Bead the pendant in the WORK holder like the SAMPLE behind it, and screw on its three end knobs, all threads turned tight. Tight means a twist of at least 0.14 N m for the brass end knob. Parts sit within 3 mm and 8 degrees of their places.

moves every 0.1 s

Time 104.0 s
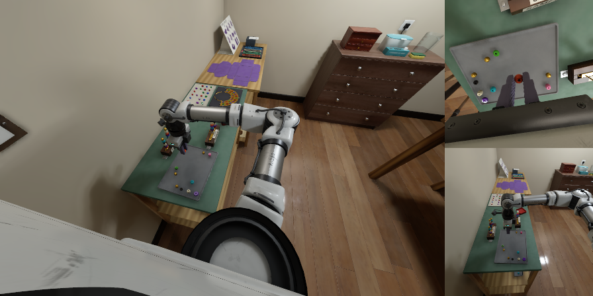C552 R458640360500600499528501596016e542575333

R532487541
R532486541
R533486542501499500500
R532487541
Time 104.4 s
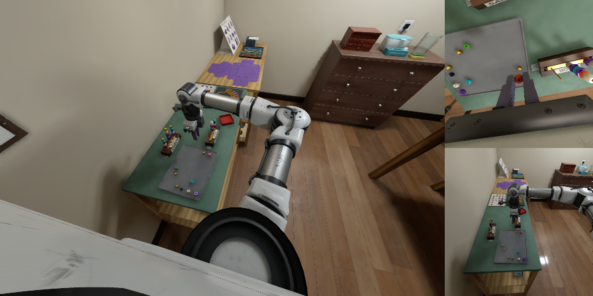C552 R471634378499600500527501596016e547573331

R532489540
R530491538
R524494531
R517498522
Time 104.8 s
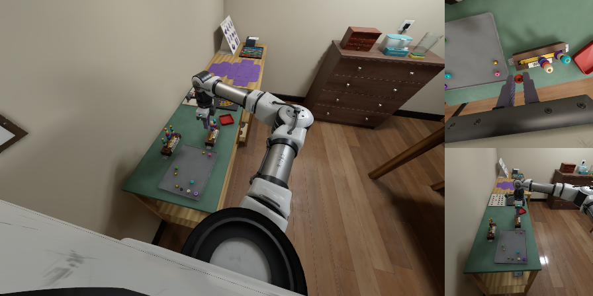C552 R483631392499600500527501596016e548571330

R508500511
R503500504
hold
R500500500
R500502500
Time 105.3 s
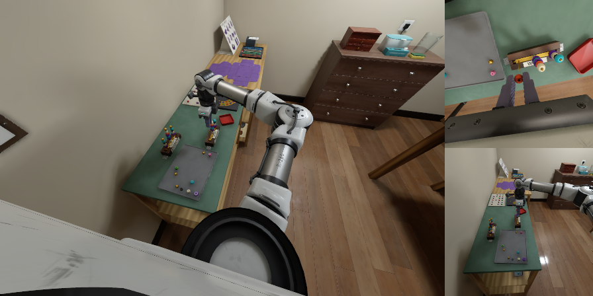C552 R484631394500600500527500596016e548571330

R500509500
R500516500
R500518500
R500516500
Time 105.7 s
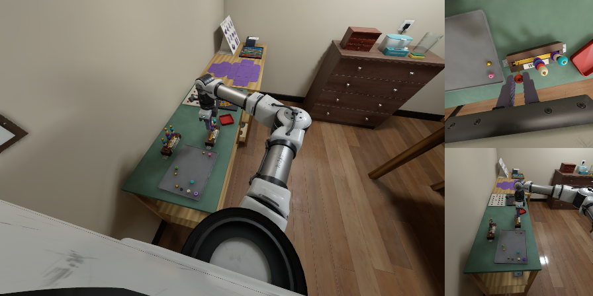C552 R484636394500600500527500596016e548574330

R500514500
R499515500
R500523500
R500531500
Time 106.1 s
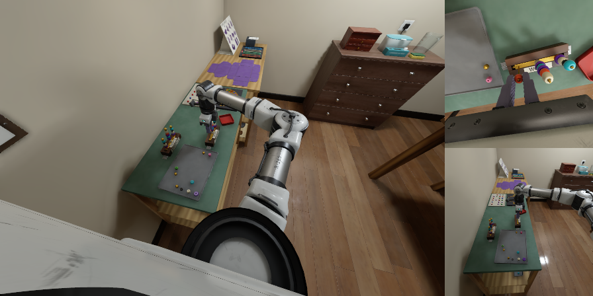C552 R484644394500600500527500596016e548577330

R500532500
R500526501500499500510
R500515500500499500507
hold
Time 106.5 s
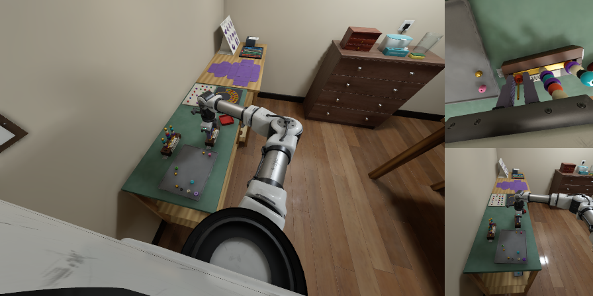C552 R484654394500600500526501597016e547582331

hold
hold
hold
hold
hold
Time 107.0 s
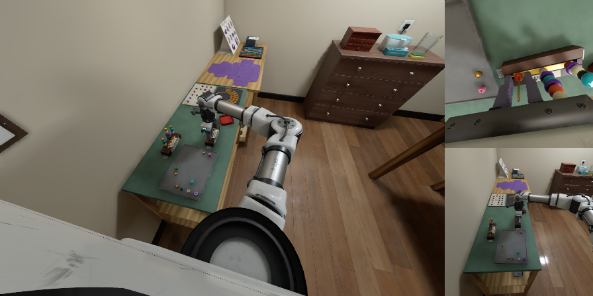C552 R484654394500600500526500597023e547582331

R500489500
R500476500
R500463500
R499457498500501500500e504483499
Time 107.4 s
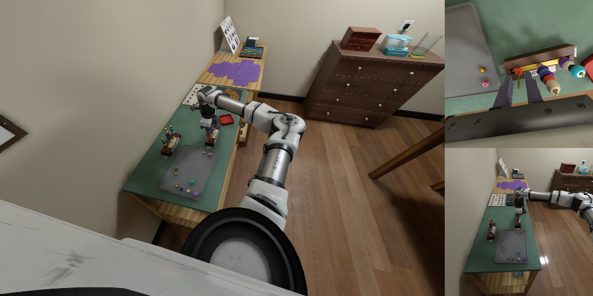C552 R484646394500600500526500597023e548578330

R498465489
R497478477
R495494462
R493505451500501500507
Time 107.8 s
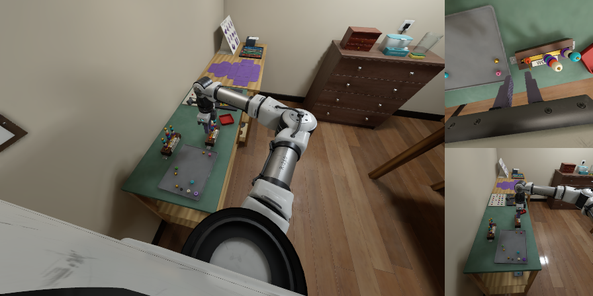C552 R483635385500600500527500596023e552573328

R491514445
R491518445499501500500
R491520445499501500500
R492520446
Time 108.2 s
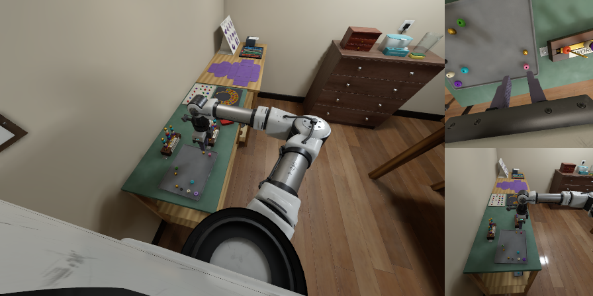C552 R479642363500600500528500596030e559575323

R492520446
R491519446499501500500
R491519446
R492519446e501514498
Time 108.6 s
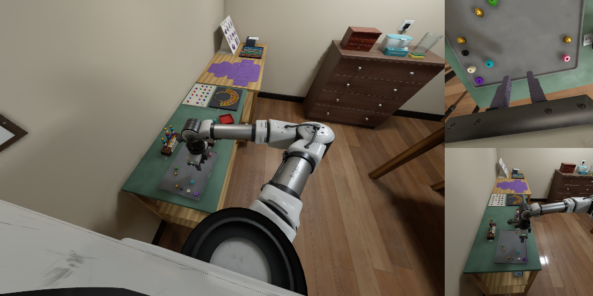C552 R476649343500600500529500596030e562579321

R492519447500501500500e498515500
R492518450e495516502
R493514460
R496510471
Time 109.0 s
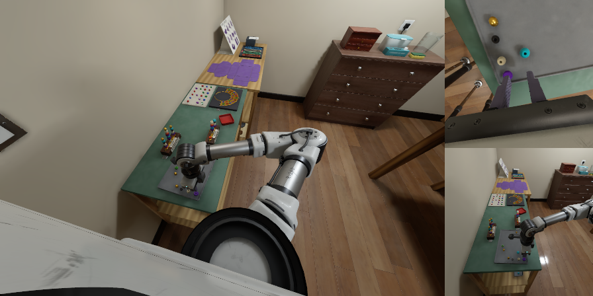C552 R472656320500600500530500595030e561584321

R498505485
hold
hold
R500500500
R500501500
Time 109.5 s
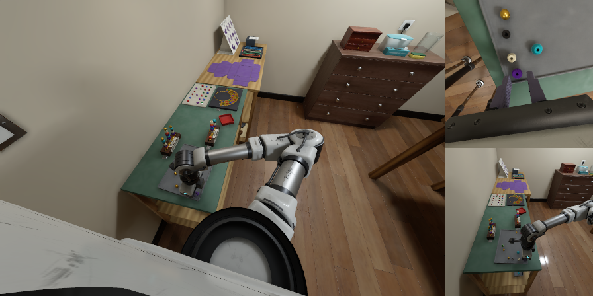C552 R471658316500600500530500595030e560586321

R500506500
R500511500
R499513500
R499512500
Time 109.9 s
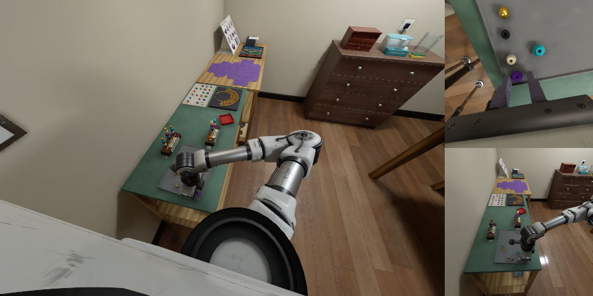C552 R471661316500600500530500595030e560587321

R500508501
hold
hold
R501502501500500500487
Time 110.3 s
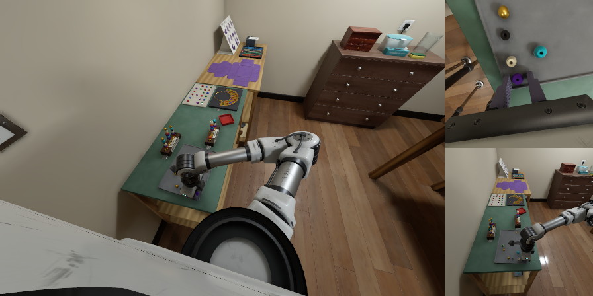C552 R471663316500600500530501595030e560588322

hold
hold
hold
hold
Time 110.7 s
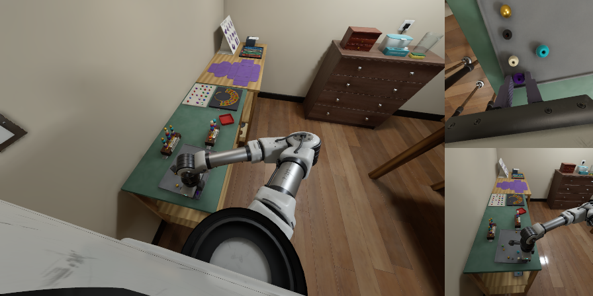C552 R471663316499600499530501595022e560588321

R500502500
hold
hold
R500491501
R501480503
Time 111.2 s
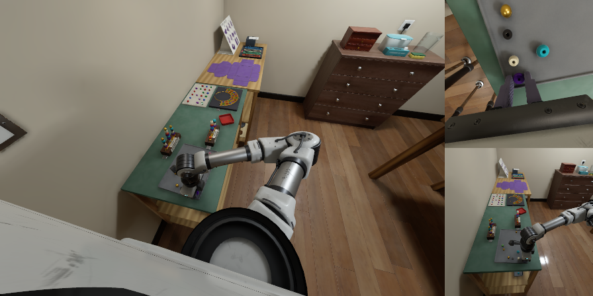C552 R471662316500600500530500595021e560588322

R502470513
R504467524
R506471538e507483496
R508478548500499500500e503489497
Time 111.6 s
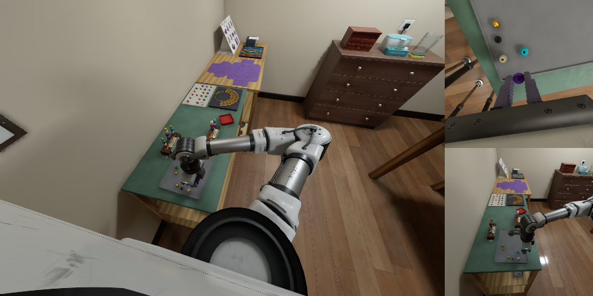C552 R473649326500600500530500595021e562580321

R508483553
R508484554
R508483554501499500500
R508483554
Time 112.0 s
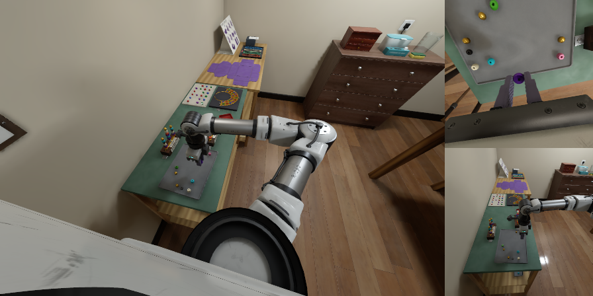C552 R476642348500600499529501596021e562576321

R508484553
R509484553500499500500
R509484553
R508484554501499500500
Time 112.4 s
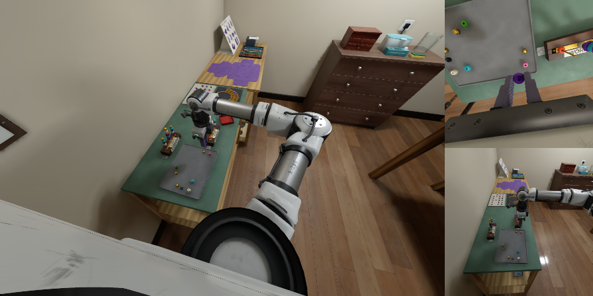C552 R480636370500600499528501596021e557572324

R507486553
R508489551501499500500
R507493541
R505497529
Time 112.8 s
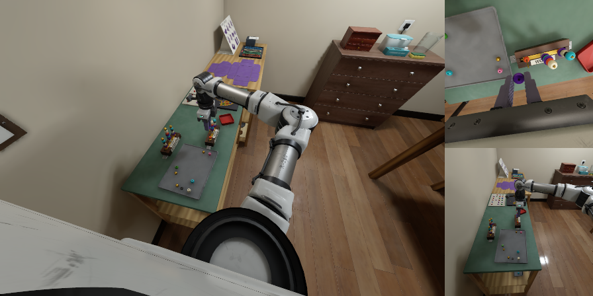C552 R483631390499600499526501596020e550571329

R502500515
hold
hold
hold
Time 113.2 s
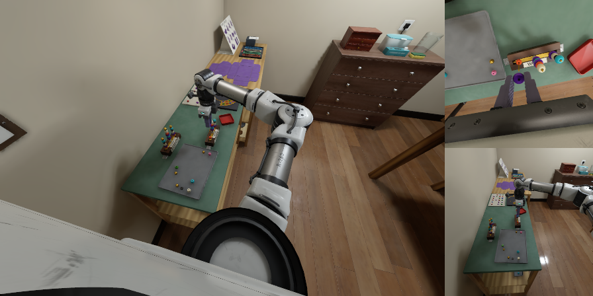C552 R484631394500600500526500596020e548571330

R500508500
R500516500
R500520500
R501517500
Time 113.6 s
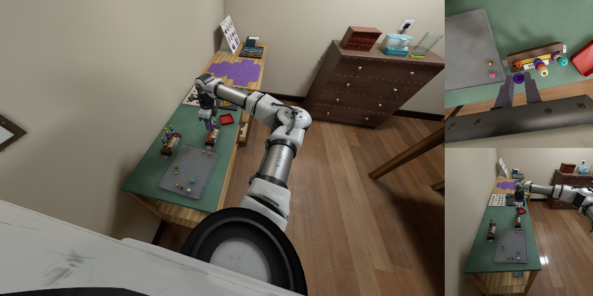C552 R484635394500600500526500596020e548573330

R501514500
R500514500
R500521500
R500529500
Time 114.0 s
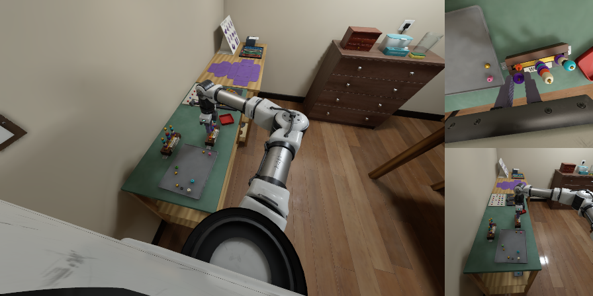C552 R484643394500600500526500596020e548576330

R500530500e499517500
R500524500500500500510e497516501
R500514500500500500508
hold
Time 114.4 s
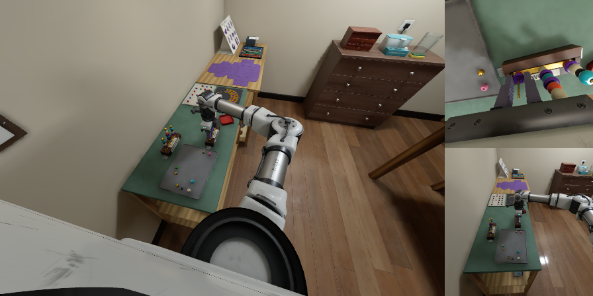C552 R484653389500600500526500596020e547582326

hold
hold
hold
hold
hold
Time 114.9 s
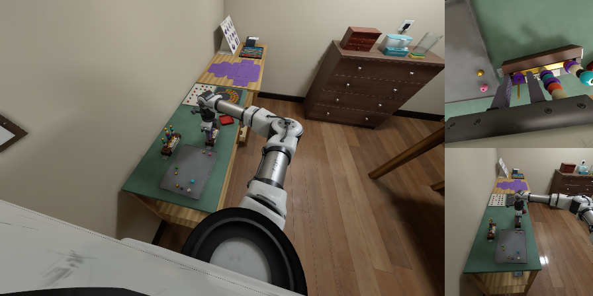C552 R484653394500600500526500596028e547583330

R500489500
R500477500
R500464500
R500460497
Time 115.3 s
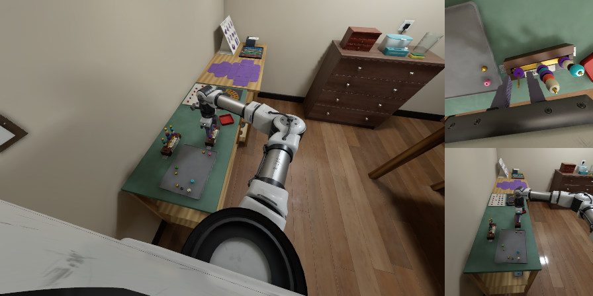C552 R484647394500600500526500596028e548579330

R497466488
R494479476
R489495463
R487506453500500499495
